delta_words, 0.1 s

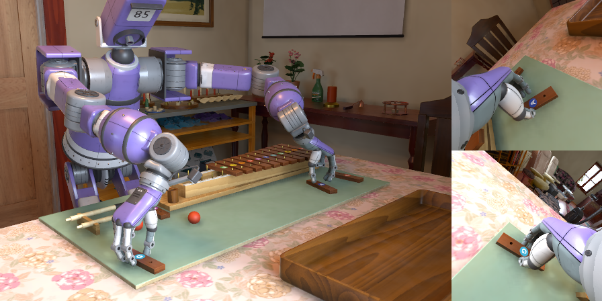R -178 422 862, 0 100 0, -66 0 -75, 25, tips 15 26 124, 24 66 125, 6 66 125, -10 40 65. L 296 405 1358, 0 100 0, -90 0 -44, 35, tips 15 -22 124, 24 -72 125, 6 -72 125, -10 -40 66. Base. Camera 448, 0 23 97, 100 0 0

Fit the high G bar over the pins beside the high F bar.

R up 12 ccw 2 close 16t501513497i499496499m500495498r500500498 L right 0 tipaway 0 close 1t500500500i500501500m500501500r500499499 B500500500
